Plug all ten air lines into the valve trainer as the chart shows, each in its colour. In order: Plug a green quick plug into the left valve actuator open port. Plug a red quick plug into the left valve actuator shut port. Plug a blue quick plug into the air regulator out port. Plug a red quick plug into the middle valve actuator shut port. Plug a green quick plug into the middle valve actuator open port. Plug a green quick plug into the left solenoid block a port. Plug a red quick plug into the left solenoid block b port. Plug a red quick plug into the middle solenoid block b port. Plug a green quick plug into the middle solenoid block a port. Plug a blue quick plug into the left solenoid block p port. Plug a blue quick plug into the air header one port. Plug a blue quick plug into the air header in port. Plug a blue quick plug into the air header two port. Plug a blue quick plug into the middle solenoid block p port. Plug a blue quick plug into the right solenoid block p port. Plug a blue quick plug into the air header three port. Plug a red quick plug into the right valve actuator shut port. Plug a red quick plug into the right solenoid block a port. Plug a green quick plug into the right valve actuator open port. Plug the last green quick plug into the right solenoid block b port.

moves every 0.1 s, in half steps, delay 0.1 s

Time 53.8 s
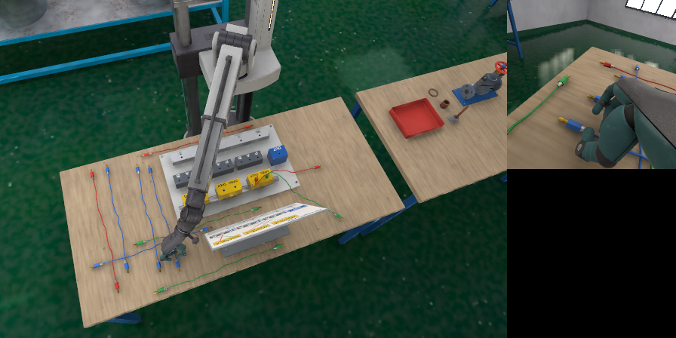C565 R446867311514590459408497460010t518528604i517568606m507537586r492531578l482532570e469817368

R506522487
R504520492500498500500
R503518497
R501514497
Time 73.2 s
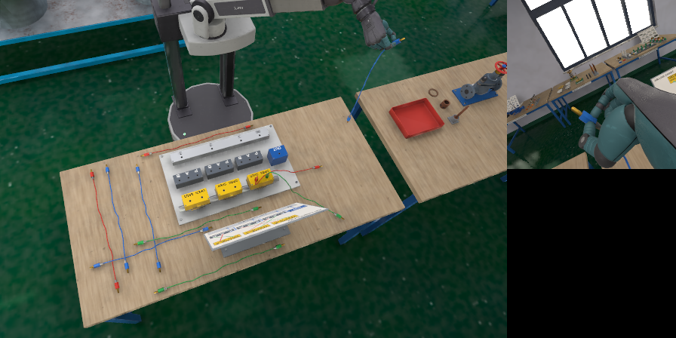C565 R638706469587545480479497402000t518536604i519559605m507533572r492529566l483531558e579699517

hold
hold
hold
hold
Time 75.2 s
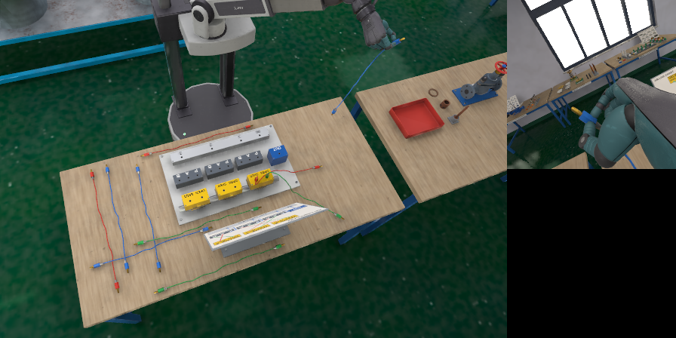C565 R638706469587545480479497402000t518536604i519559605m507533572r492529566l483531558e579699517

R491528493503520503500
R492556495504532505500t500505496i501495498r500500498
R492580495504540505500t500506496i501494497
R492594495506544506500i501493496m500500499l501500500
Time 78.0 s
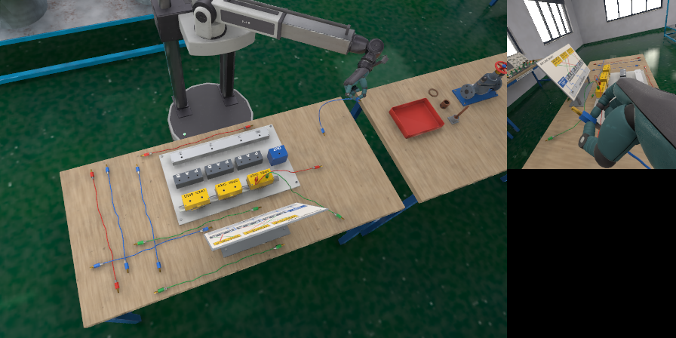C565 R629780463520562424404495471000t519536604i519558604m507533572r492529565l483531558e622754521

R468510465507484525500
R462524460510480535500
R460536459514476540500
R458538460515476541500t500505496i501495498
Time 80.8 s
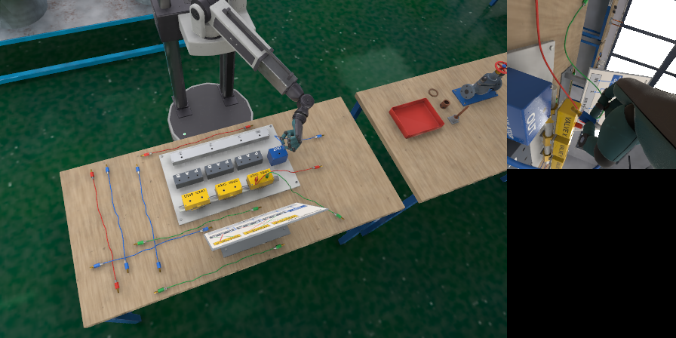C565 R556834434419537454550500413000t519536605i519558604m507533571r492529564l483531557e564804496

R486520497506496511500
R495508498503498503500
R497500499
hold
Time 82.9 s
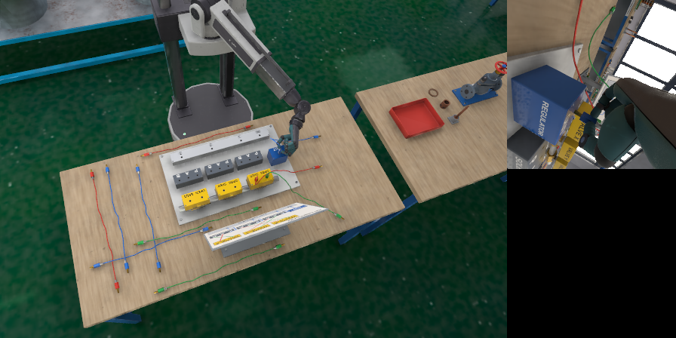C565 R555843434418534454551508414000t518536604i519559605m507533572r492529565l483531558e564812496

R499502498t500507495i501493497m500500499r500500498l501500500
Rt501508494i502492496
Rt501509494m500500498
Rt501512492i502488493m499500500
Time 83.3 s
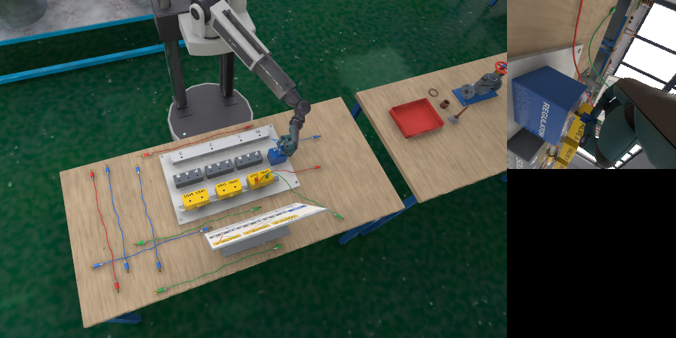C565 R555843434418534454551508414000t518536604i519559605m507533571r492529564l483531557e564812496

R499506498t502518487i503483488m500500501
R497512499t502519486i502481486m500500501
R497514499m500500499
R497512499
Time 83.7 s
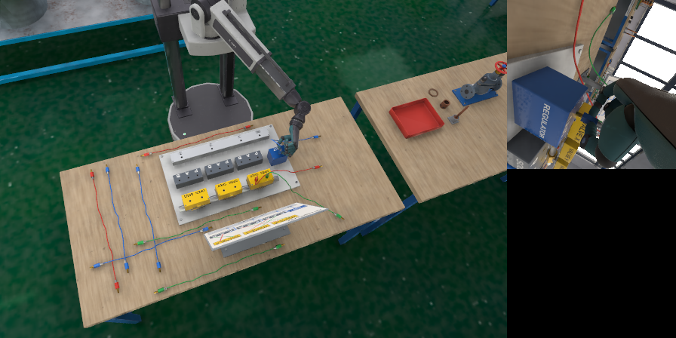C565 R555845434418534454551508414000t516536604i519558605m507533571r492529564l483531557e564813496

R499512496
R499512496
R499514496
R499516498
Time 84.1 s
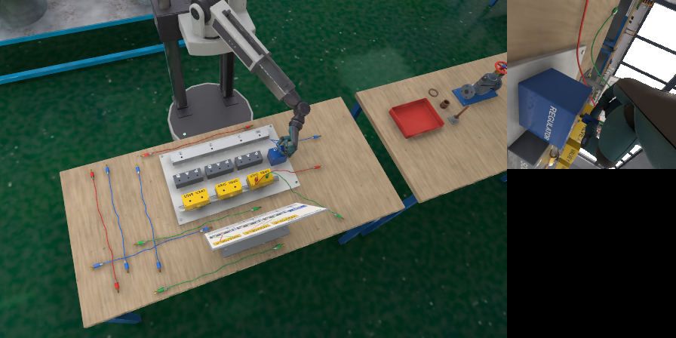C565 R555846434418534454551508414000t516536605i519558604m507533570r492529564l483531557e565814496

hold
R497510497t506519485i504483488l501500500
R497498497
R497490499
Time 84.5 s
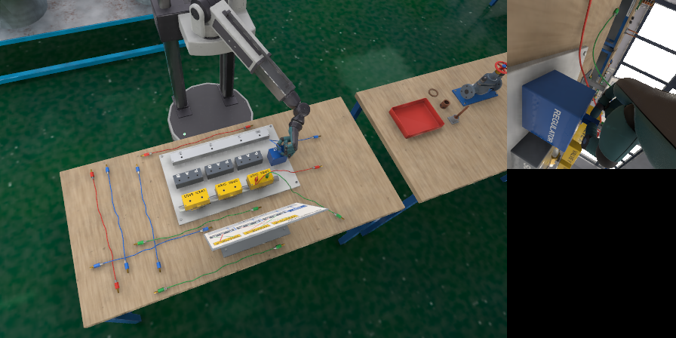C565 R555847434418534454551508414000t516536605i519558604m507533570r492529564l483531557e564815496

R499490498
R499490498
hold
hold
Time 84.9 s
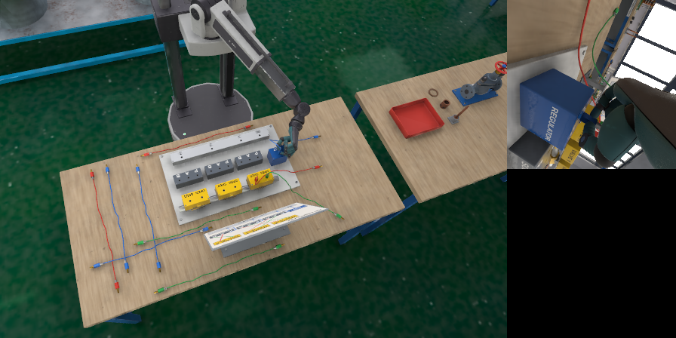C565 R555846434418534454551508414000t519536605i519557604m507533570r492529564l483531557e564814496

hold
Rt501514491i502489493
Rt500504498i500497499r500500499l501500500
Rt499500500i499500500r500500501l500500501
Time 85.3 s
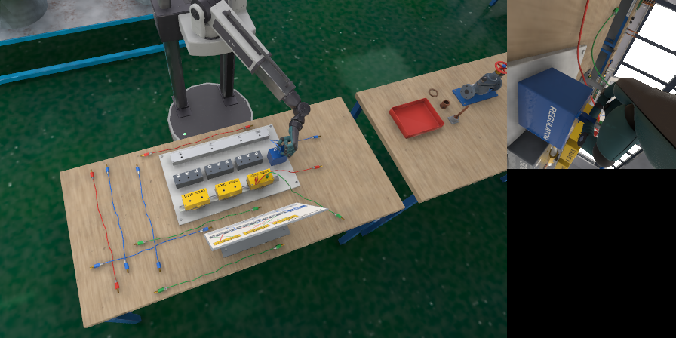C565 R555845434418533454551508414000t521536605i522558605m507533570r492529564l483531557e564814496

Rt499499500i497500499r499500500l500500501
Rt499499500i499501500r499500500l500501500
Rt500498500i500501500r500500499l501500500
Rt500495501i500503500l501500500
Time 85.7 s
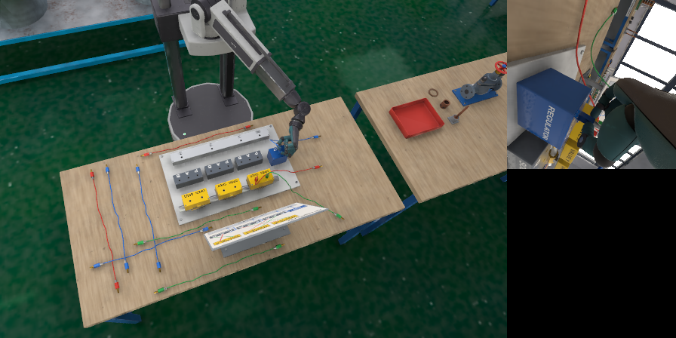C565 R555845434418534454551508414000t520534606i519559605m507533570r492529565l482531557e565813496

Rt499493499i499508500m500500505r500500503l501499504
Ri498510501m500501505r500501506l500501506
Rt498497498i499506500m500502511l500500506
Ri500501500m500502510l500500506
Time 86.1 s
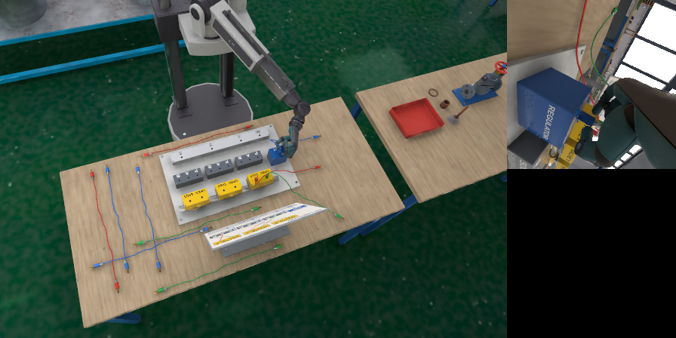C565 R555845434418534454551508414009t519528604i517569605m507533576r492530570l482531562e564813496

Rm500502506r499501503l500501507
R500500500m500501503r499501503
R508498504m500501503r499501503l500502505
R515492507m500501503r500501503l500501502
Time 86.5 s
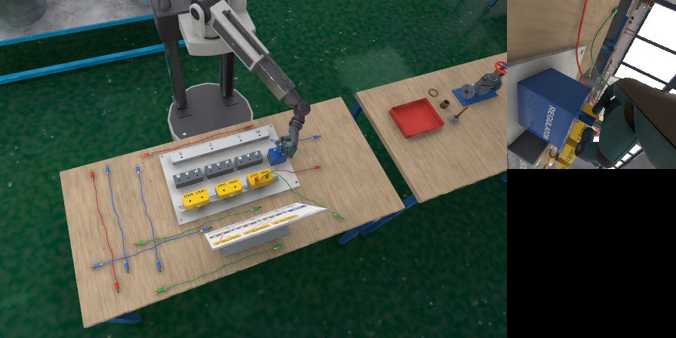C565 R556845434418534454551508414009t518528604i518568605m507535583r491531575l482532568e565813496

R524486513m499501503l501501502
R529480515r500500502
R532472518l501500502
R529470515
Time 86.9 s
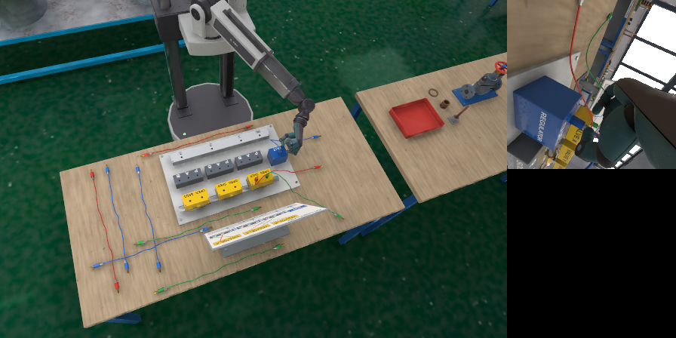C565 R562841438418534454551508414010t518528604i518568605m506536586r491532578l482532570e570810499

R518482508
R504494501
hold
hold
R498480501498502494500
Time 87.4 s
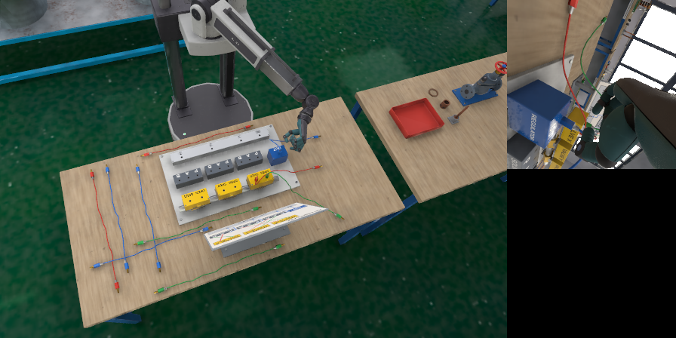C565 R564838439418534454551508414010t518528604i518568605m506536586r491532578l482532571e572808500

R492460503496504489500
R475448502492512477500
R453446498490522465500
R437452495488528462500
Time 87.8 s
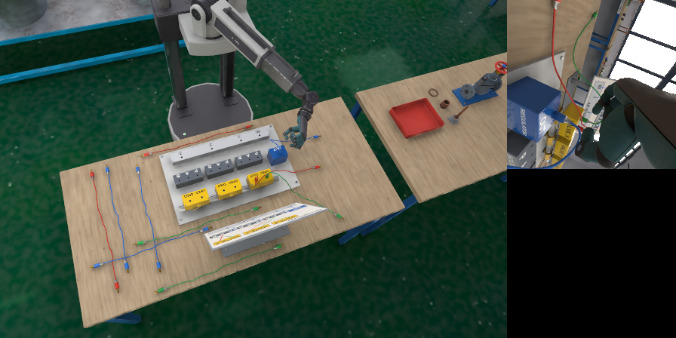C565 R561831440420542458546498411010t518528604i518568605m506536586r491532578l482532571e568798500

R430462493488530462500
R425474493486532462500
R423480494486532462500
R421486492487534464500
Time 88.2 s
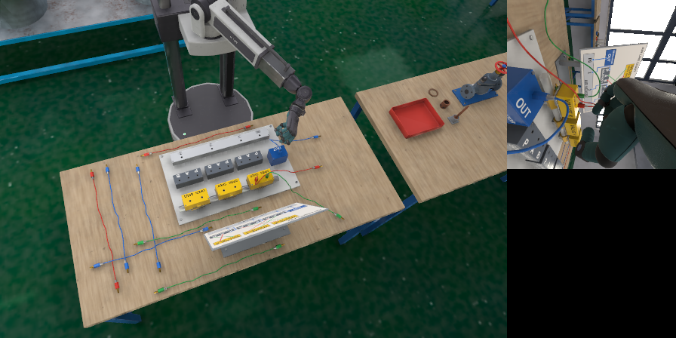C565 R547824439427561470522480405010t518528604i518568605m506536586r491532578l482532571e556790498

R419488493488536466500
R419492493487536469500
R417494494487536469500
R416498492485538469500
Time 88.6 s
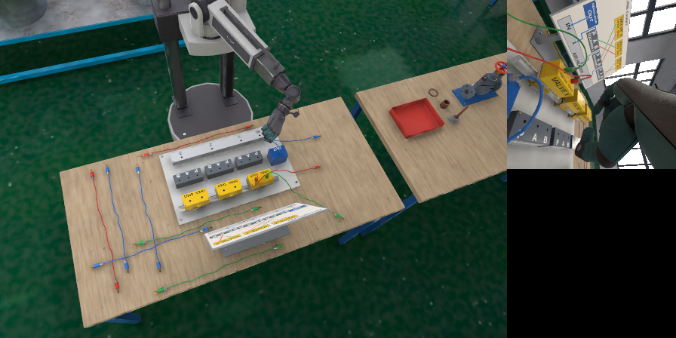C565 R530822439438576481491469405010t518528604i518568605m506536586r491532578l482532571e544786494

R416500492485538469500
R415502494485540471500
R415504494484540474500
R415506494483540476500
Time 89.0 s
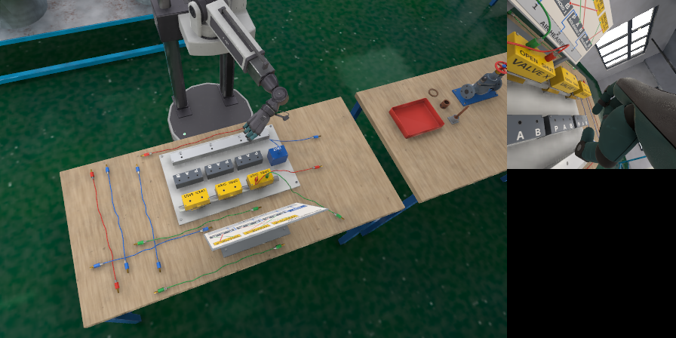C565 R513823438452587487458464417010t518528604i518568605m506536586r491532578l482532571e531784490

R416506496483542476500
R416508496483542476500
R416512496484542478500
R416514496482542481500
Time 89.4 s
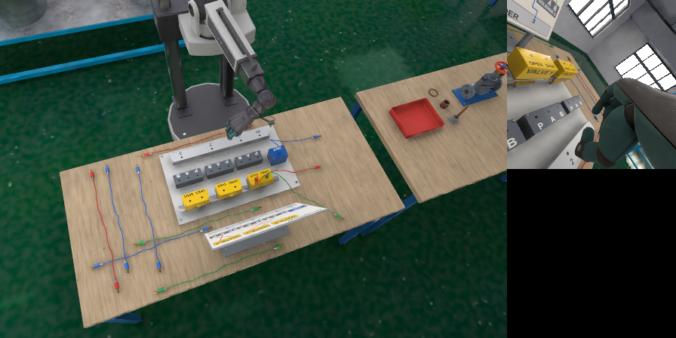C565 R496825438464593488429465439010t518528604i518568605m506536586r491532578l482532571e519784485

R416514496482544481500
R416516498483544483500
R416518498482546485500
R418518498483546487500
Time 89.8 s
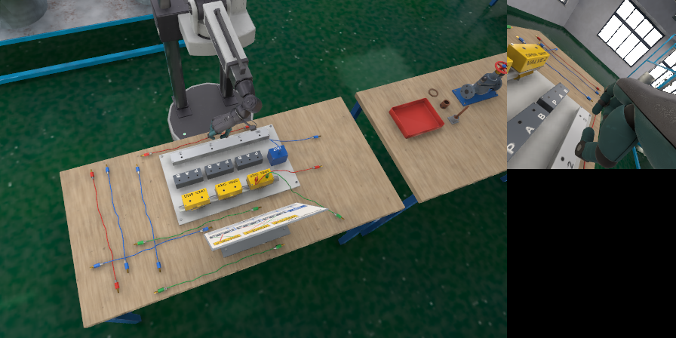C565 R478828438473595486410470469010t518528604i518568605m506536586r491532578l482532571e506785480

R418520498483546487500
R416522498483546487500
R417524500481546490500
R417526500482546492500
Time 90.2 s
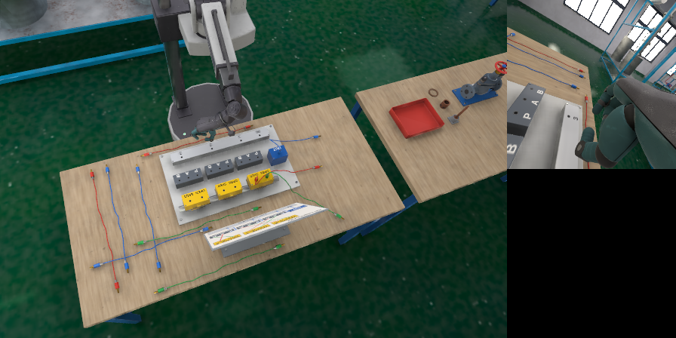C565 R461832438477596481403478505010t518528604i518568605m506536586r491532578l482532571e493787473

R419526499485548493500
R419528499485548495500
R419532499483548495500
R417534500484548497500
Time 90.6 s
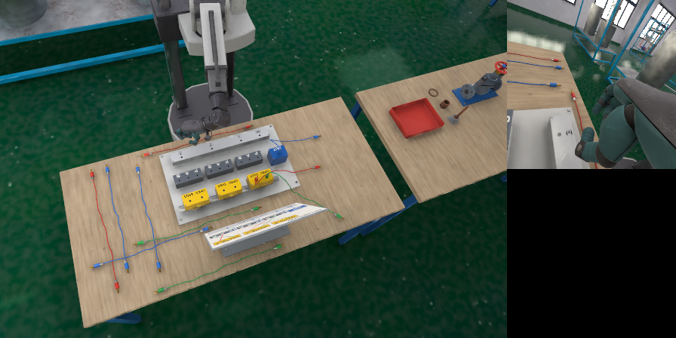C565 R444838439475594478410486540010t518528604i518568605m506536586r491532578l482532571e479792465

R417536500484548497500
R417538500487550498500
R417542500487550500500
R415550501488550502500
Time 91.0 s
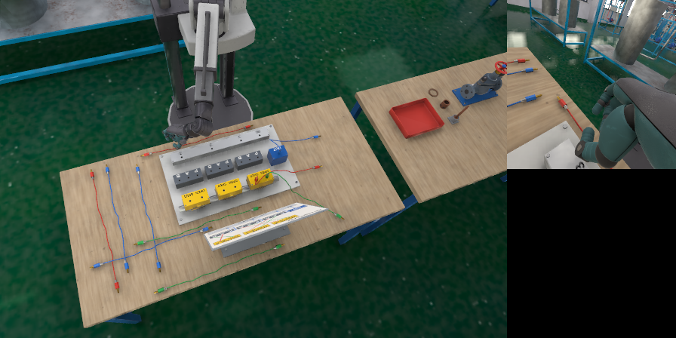C565 R426846439469592477430494571010t518528604i518568605m506536586r491532578l482532571e463798456

R418554502491548503500
R428556500493542505500
R442558499497534503500
R461550499501522502500
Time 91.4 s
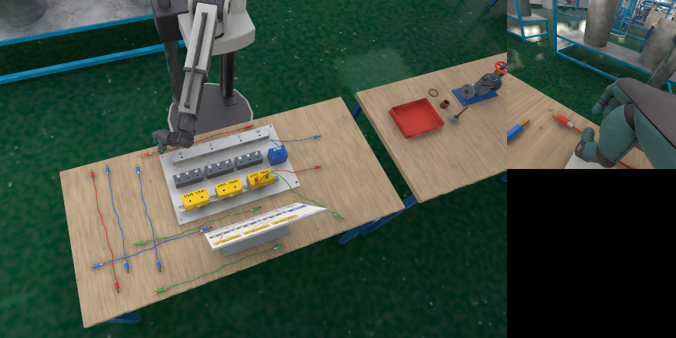C565 R409858440460590483456498590010t518528604i518568605m506536586r491532578l482532571e448809447

R478542499503512501500
R491524499502506499500
R499508498500502500500
R502500499
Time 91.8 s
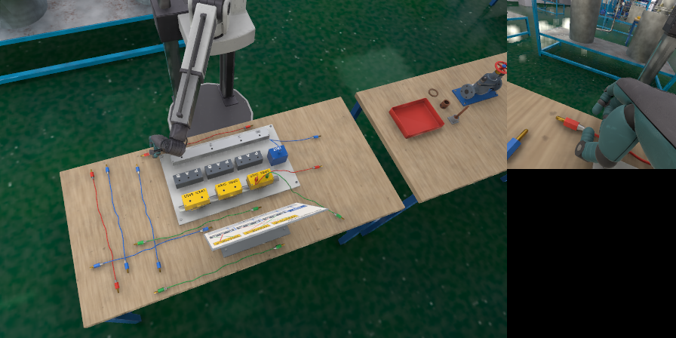C565 R405865440458590487464497593010t518528604i518568605m506536586r491532578l482532571e444814444

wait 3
R502500499
hold
hold
R502500499
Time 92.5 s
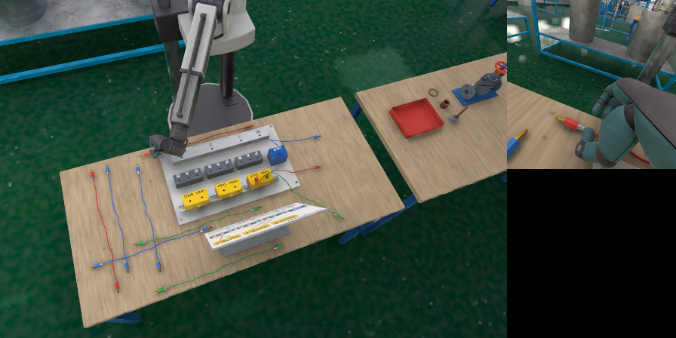C565 R405865440458590487464497593010t518528604i518568605m506536586r491532578l482532571e445814445

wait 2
R485506493500496500500
R472512487500494500500
R472520487500494500500
R480522490500494500500
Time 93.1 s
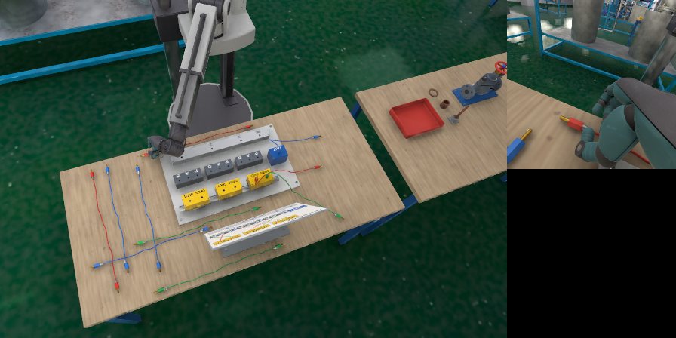C565 R402867439458590486462497592010t518528604i518568605m506536586r491532578l482532571e441816444

R487522494
R494520496
R499518496
R499514498
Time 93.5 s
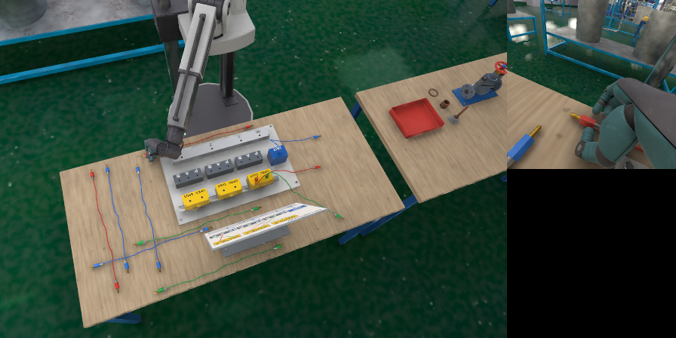C565 R399871438459590485460497592010t518528604i518568605m506536586r491532578l482532571e440820443

R500508500
hold
hold
Rt500502500i500499500
Rt499505501i500495500
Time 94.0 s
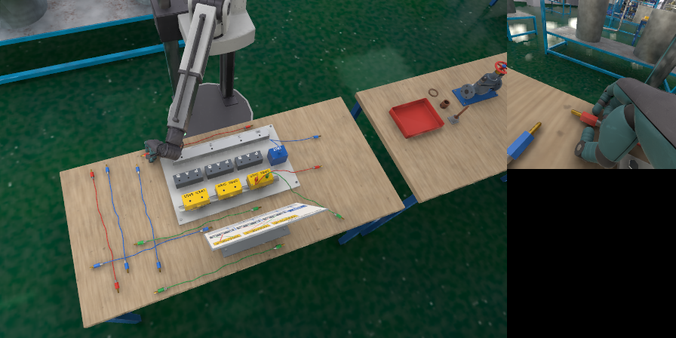C565 R399872438459590485460497591009t518528604i518567605m506536586r491532578l482532571e440821443

hold
Ri500495499
Ri501495499
Rt500502500i501495499
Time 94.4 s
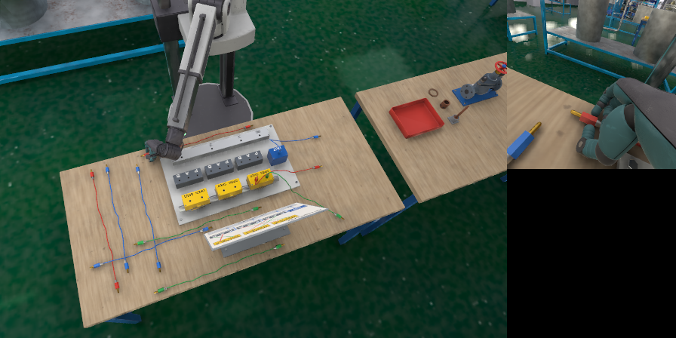C565 R399872438459590485460497591002t518532604i518562604m506536586r491532578l482532571e440821443

Rt500502500i501495499
Rt500500499i500499499
Rt500504497i501496497m501499497r500499497l501500498
Rt500507496i501493495m501498496r500499496l502499496
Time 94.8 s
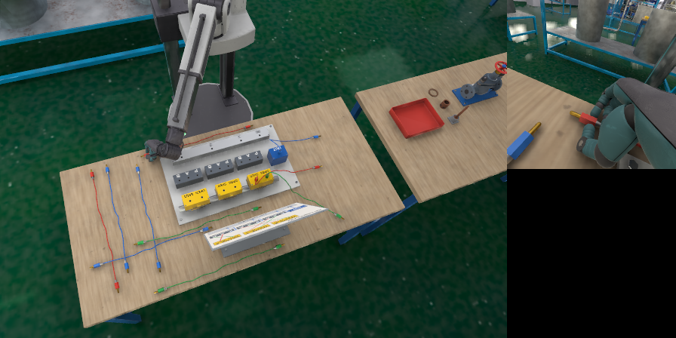C565 R399873438459590485460497591000t518533603i519559604m506536586r491531578l482532570e440821444

Rt500506498i501494497m500498496r500499496
R501494497t499501499i500497498m500498496r500499496l502499496
R501488497t500502499i501496498m500498496r500499496l501499496
R502480499t499501499i500497499m500499496r500499496l501499496
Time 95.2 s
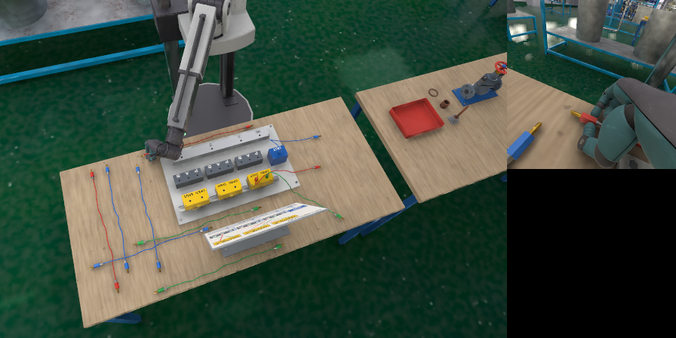C565 R399871437459590485460497592000t518534603i519558603m507533580r492530573l483530565e440820443

R503474501t500503499i501496499m500499496r500499496l501500496
R504466501m500499496r500499496
R504464501m500499496r500499496
R504476501m500500497r500499496l500501499
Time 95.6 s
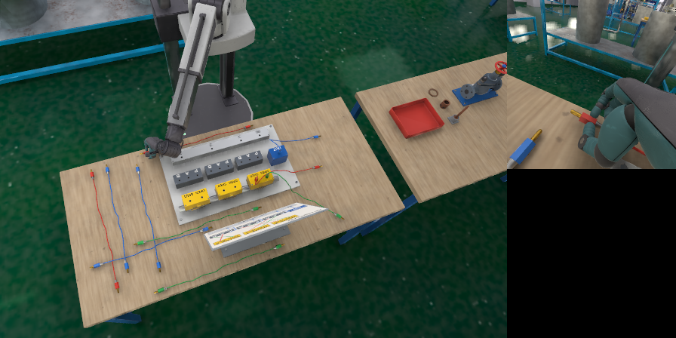C565 R400865438459590485460497591000t518535604i519558604m507532575r492529569l483530560e441814444

R503492501
hold
hold
R493482498498502501500
R483464500494502502500
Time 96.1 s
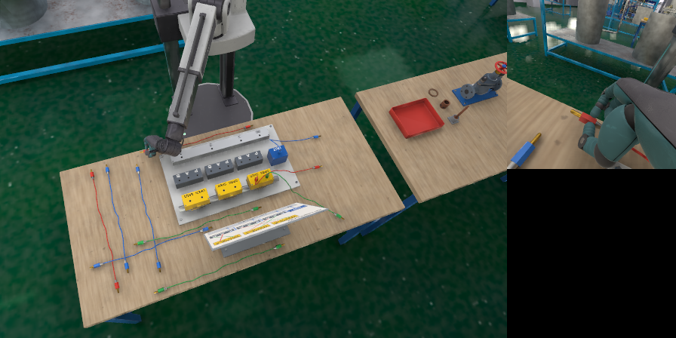C565 R400864438459590485460497592000t519535605i519558604m507532574r492528567l483531559e440812444

R470446500491502503500
R460436500489500504500
R449428493488498507500
R444426486486494507500t499504497i500495498m500500498r500501498l501500500
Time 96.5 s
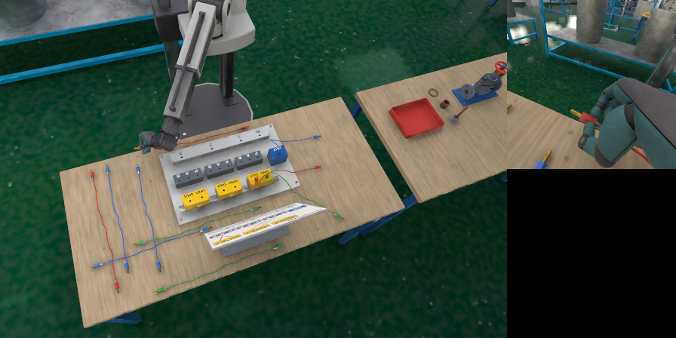C565 R393852438457588479461502592000t519535605i519558604m507532574r492528567l483531559e434801447

R443424478486490509500t500505496i501494497r500500497l501500499
R444424474487488511500t500506496i501493497m500500497
R448426468488488513500t500507495i501493496r500500497l501500499
R449424465488488513500t500508494i501492495
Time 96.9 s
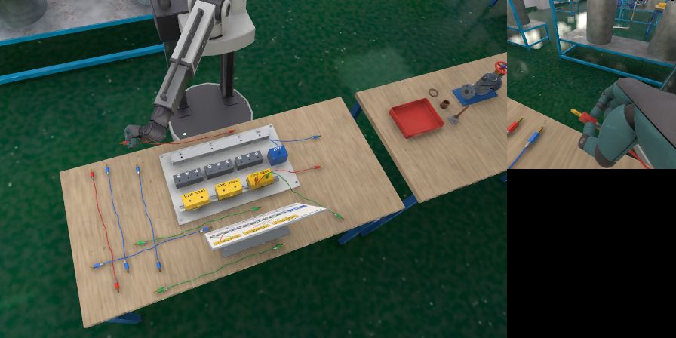C565 R380835433453582468454509588000t518535605i519558604m507532571r492528565l483531558e427788449

R453422464488486515500
R457422462490486514500
R460420461490486514500
R462420459490486514500
